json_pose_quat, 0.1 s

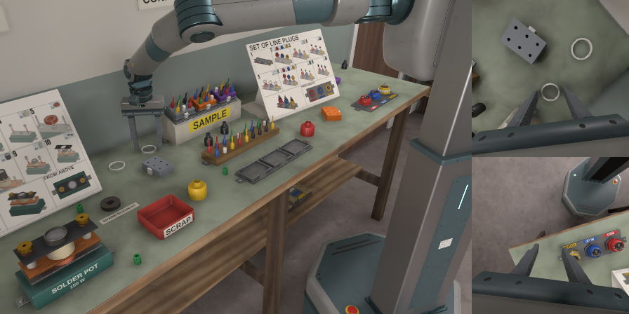R 450 -360 139, 0 0 -100, 0 100 0, 60. L 361 796 20, 0 0 -100, 23 97 0, 66. Base. Camera -795 899 651, 81 -29 -52, -33 -94 0
{"right": {"position": [0.450, -0.360, 0.139], "rotation": [0.001, 0.000, -1.000, 0.001], "gripper": 0.060}, "left": {"position": [0.361, 0.796, 0.020], "rotation": [0.002, -0.118, -0.993, 0.000], "gripper": 0.066}, "base": [0.000, 0.000, 0.000]}

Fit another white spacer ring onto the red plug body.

{"right": {"position": [0.450, -0.361, 0.139], "rotation": [0.001, 0.000, -1.000, 0.000]}, "left": {"position": [0.360, 0.797, 0.014], "rotation": [0.001, -0.117, -0.993, -0.001]}}
